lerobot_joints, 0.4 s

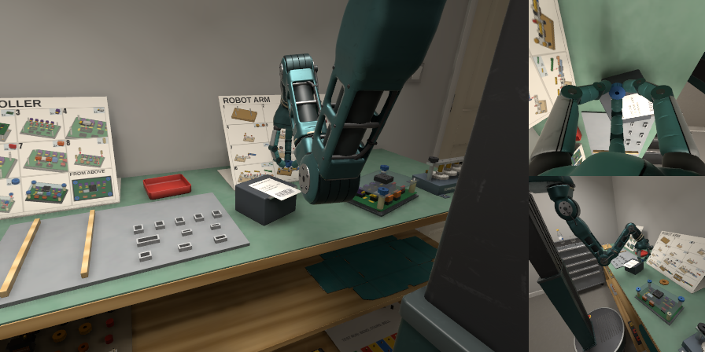R joints 14 16 122 -9 -99 -170, 462 -109 121, 1 1 -100, -88 48 0, 20, tips 0 -18 152, 17 10 152, -15 9 152. Torso joints 715. Base. Camera -170 290 365, 83 -43 -36, -45 -89 3
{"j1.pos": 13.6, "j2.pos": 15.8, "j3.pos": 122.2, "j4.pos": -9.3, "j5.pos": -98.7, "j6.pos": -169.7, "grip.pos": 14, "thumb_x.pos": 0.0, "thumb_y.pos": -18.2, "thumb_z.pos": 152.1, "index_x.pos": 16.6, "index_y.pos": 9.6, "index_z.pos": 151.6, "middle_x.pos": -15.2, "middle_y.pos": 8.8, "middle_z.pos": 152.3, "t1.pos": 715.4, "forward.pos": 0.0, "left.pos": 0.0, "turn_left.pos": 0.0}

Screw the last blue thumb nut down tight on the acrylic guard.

{"j1.pos": 32.6, "j2.pos": 18.4, "j3.pos": 118.1, "j4.pos": -8.7, "j5.pos": -97.1, "j6.pos": -170.5, "grip.pos": 3, "thumb_x.pos": 0.0, "thumb_y.pos": -7.8, "thumb_z.pos": 147.6, "index_x.pos": 4.6, "index_y.pos": 1.6, "index_z.pos": 144.7, "middle_x.pos": -2.4, "middle_y.pos": -0.1, "middle_z.pos": 144.9, "t1.pos": 715.4, "forward.pos": 0.0, "left.pos": 0.0, "turn_left.pos": 0.0}
